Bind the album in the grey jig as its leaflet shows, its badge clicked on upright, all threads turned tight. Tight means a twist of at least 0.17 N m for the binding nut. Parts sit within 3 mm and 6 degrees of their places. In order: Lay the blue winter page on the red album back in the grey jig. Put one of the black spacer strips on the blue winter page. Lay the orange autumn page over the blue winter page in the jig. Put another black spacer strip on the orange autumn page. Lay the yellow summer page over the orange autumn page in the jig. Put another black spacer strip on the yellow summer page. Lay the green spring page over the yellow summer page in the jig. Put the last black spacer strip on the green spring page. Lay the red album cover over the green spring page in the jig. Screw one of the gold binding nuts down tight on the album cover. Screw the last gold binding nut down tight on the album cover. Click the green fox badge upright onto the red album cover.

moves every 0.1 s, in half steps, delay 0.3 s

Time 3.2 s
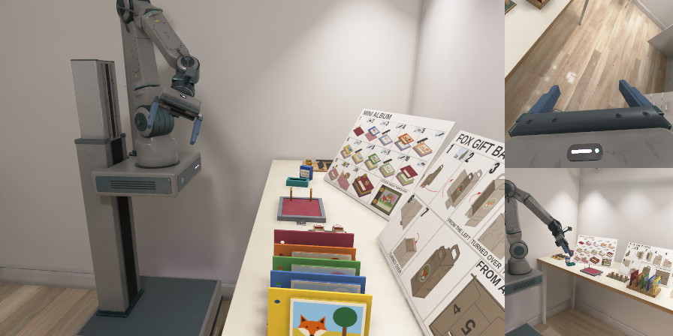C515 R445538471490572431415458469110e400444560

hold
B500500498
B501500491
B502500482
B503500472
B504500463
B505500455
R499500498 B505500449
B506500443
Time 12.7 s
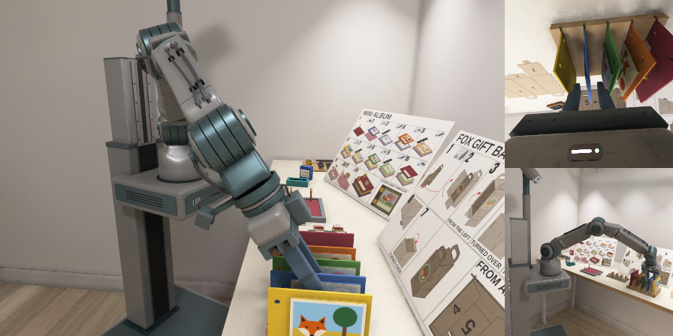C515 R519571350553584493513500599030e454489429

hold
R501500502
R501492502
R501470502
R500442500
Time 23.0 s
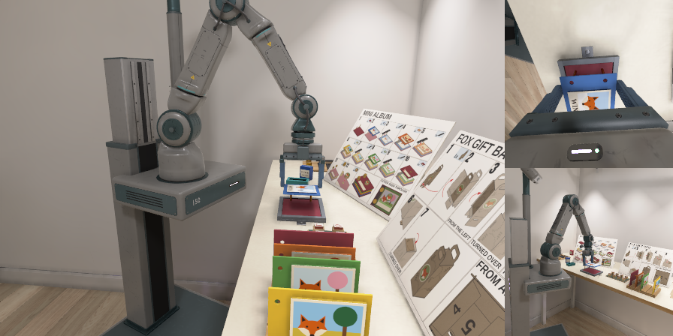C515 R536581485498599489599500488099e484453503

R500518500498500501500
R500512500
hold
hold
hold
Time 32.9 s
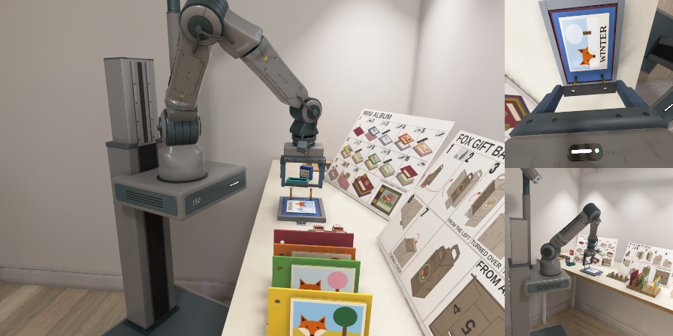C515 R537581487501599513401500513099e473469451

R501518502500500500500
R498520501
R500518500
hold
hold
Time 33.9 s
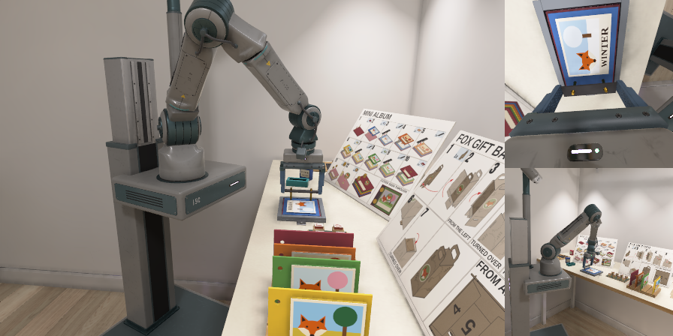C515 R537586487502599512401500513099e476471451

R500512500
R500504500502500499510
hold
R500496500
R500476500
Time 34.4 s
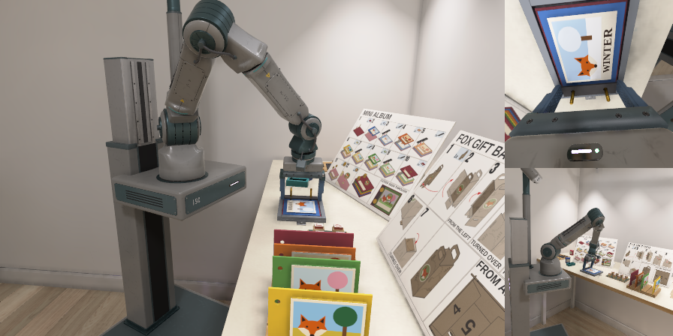C515 R537591487503598520401500513099e476477445

R501452497500502500500e469484502
R500438481502512499500
R499434460506524500487
R495444425508534499500
R493458396509542497475
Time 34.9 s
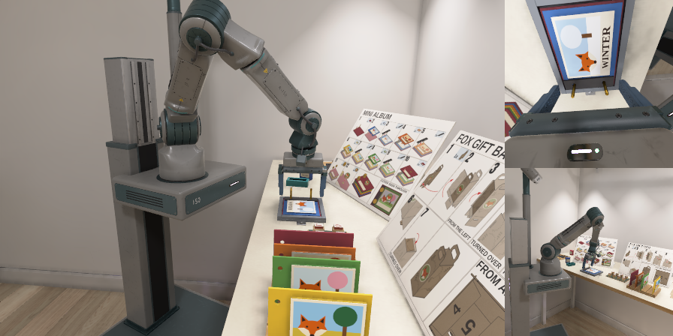C515 R537586487503598520401500514109e472475445

R491468378507546491500
R490472374504546488487
R488474375504546486500
R487472373504546488486e429508491
R483470374505546490500e439512490
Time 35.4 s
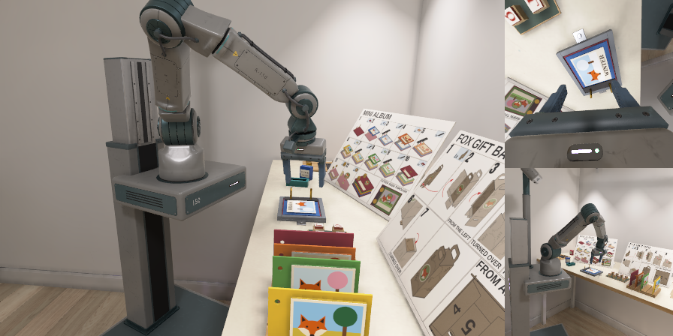C515 R535572465514596524411502545083e452471443

R481468375507546491487
R481466375507546491500
R481466373506546492487
R480470378509546497500
R479474380515546499500
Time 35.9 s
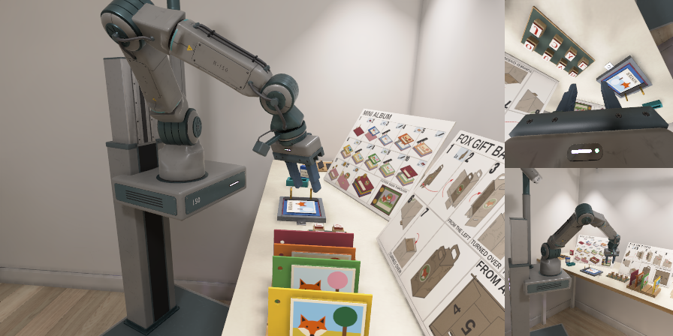C515 R530563427535592518442506582043e432474441

R481482375511546496500
R482488371504546492500
R485504374501544491500e500532475
R488520381499542490500e503538471
R493532413497534492500
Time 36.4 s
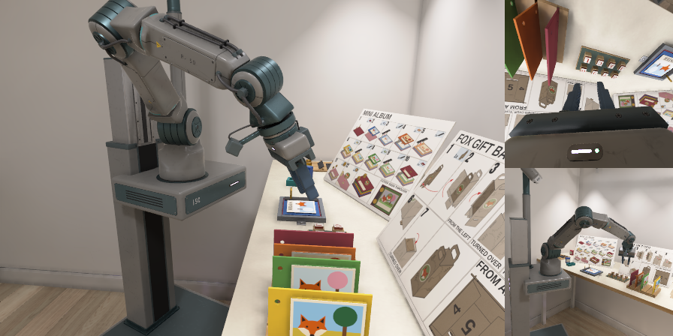C515 R525556397544589510478500598030e430477438

R497532455499522496500
R500520483499512498500
hold
hold
hold
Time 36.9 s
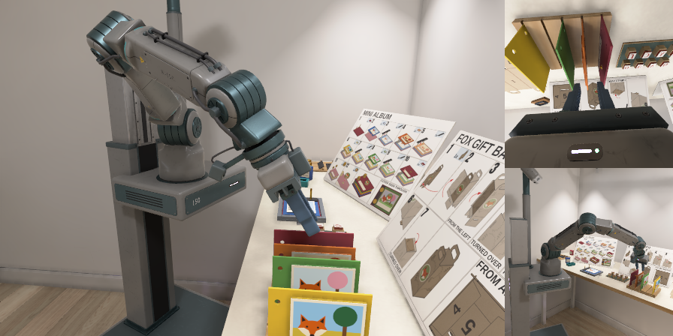C515 R522561371551586494512500599030e431485432

hold
hold
R500512500
R500526500
R500538500500498500500
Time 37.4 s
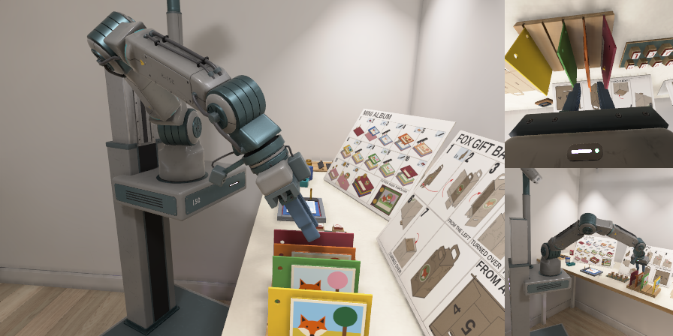C515 R522562370551585493514500599030e431485432

R501542502
R501538502
R501530502
R500516500
R500504500500500500470
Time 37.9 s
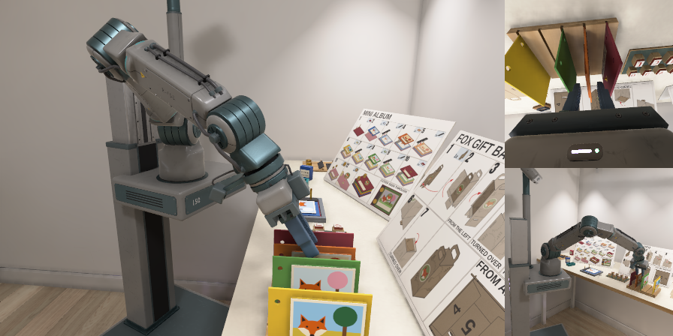C515 R522570370552585494513500599030e431488430

hold
hold
hold
R498496501500500500500
R498476501
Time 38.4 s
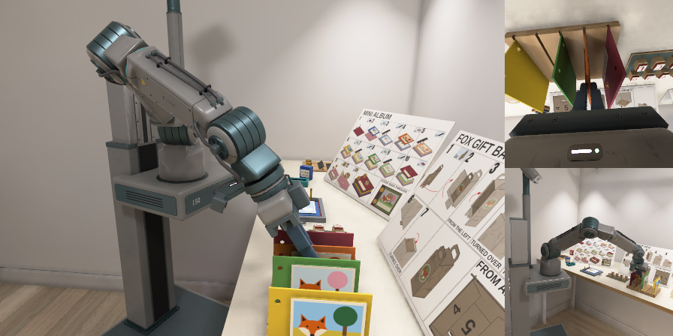C515 R522573370552585493513500599006e431490429

R500452500
R500424500
R502404499
R500396500
R503402503498504501500e501462527
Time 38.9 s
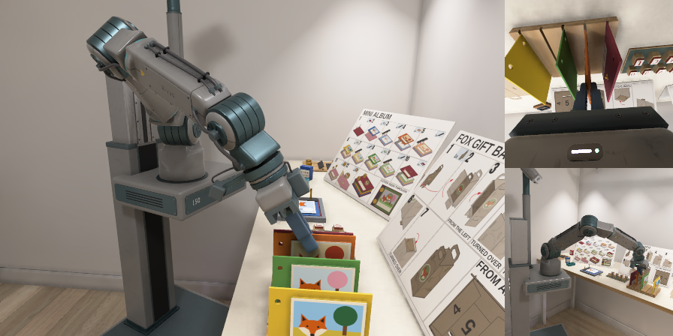C515 R522566370552585493513500599006e431488430

R516424516492516501500
R531450534486528503500
R547474556481536507500
R552490571480542509500
R544508576481544511500e595426607
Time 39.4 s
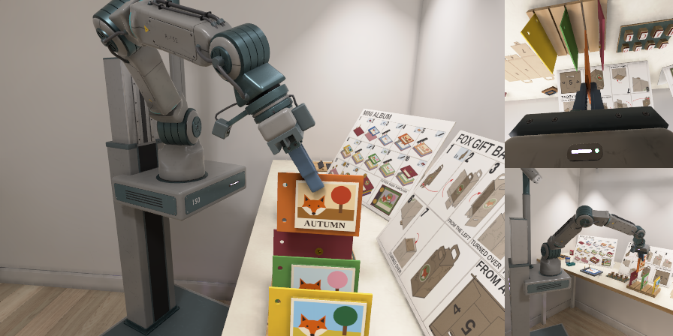C515 R524542372550585486521504598006e432476439

R533520575482542510500e588450594
R519532572484540510500e578468578
R507540569485538512500e572480566
R495546572486540514500e570490554
R485554577484544516500e567500540
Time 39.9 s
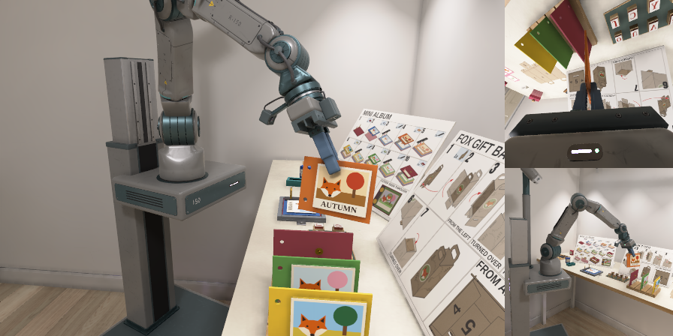C515 R536544393529583453557525579006e457454468

R473560580485546518500e568510529
R462560579486546520500
R456560579488546521500
R449560577489548523500
R446562576491546522500
